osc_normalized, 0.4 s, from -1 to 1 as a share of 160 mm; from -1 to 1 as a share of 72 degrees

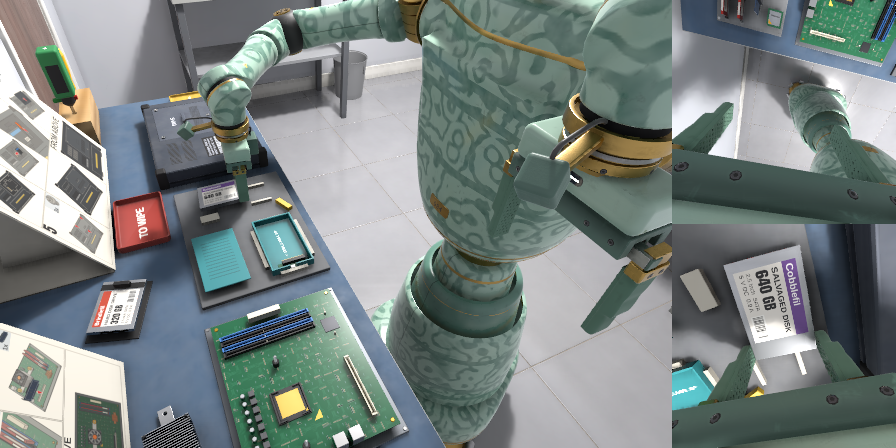R 491 -238 34, 0 -1 -100, -9 -100 1, 69. L 324 340 304, 0 0 -100, 0 -100 0, 110. Base. Camera 602 496 588, -30 -67 -68, -92 40 2

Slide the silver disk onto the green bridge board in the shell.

[0.003, 0.000, 0.064, 0.000, 0.000, 0.000, -0.09, 0.000, 0.000, 0.000, 0.000, 0.000, 0.000, -1.00, 0.000, 0.000, 0.000]
